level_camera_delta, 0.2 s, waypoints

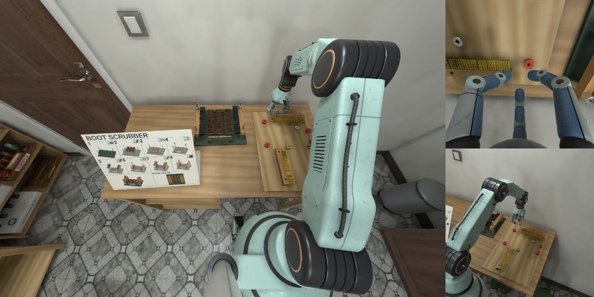R 282 619 565, -1 100 1, -90 -1 44, 33, tips 0 -25 146, 21 12 147, -22 12 146. Base. Head 0 62. Camera 741, 0 88 47, 100 0 0

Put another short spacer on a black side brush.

R550513485500493499501t500501500i500500500m500500500 B500500500
